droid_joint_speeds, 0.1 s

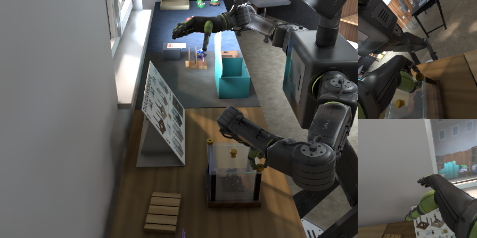R joints 95 59 -68 139 -140 67 -56, 455 -92 1278, 50 72 -47, 86 -36 35, 96, tips 15 -12 123, 21 106 124, 4 106 125, -13 107 122, -28 104 102. L joints 87 65 -97 127 121 -88 -99, 242 222 974, -1 -1 -100, 92 38 -1, 9, tips 11 -31 124, 18 -66 125, 7 -44 71, -10 -41 62, -22 -41 56. Torso joints 456. Camera 480 1144 1754, 1 -84 -54, -100 0 -2

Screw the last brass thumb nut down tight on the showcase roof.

[0.00, 0.00, 0.00, 0.00, 0.00, 0.00, 0.00, 0.00, 0.000, 0.000, 0.000, 0.000, 0.000, 0.000, 0.000, 0.000, 0.000, 0.000, 0.000, 0.000, 0.000, 0.000, 0.000, 0.00, 0.00, 0.00, 0.00, 0.00, 0.00, 0.00, 1.00, 0.000, 0.000, 0.000, 0.014, 0.011, 0.001, 0.000, 0.000, 0.000, 0.000, 0.000, 0.000, 0.000, 0.000, 0.000, 0.000]
